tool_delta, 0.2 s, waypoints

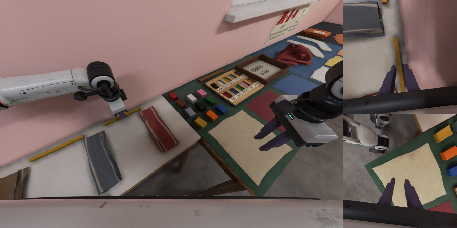R 315 374 166, 0 100 0, 2 0 100, 30. L -241 438 344, -16 96 23, -52 -28 80, 25. Base. Head 0 52. Camera 1271, 0 79 61, 100 0 0

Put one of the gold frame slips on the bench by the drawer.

R492499500500500497500 L500501502500500500500 B500500500
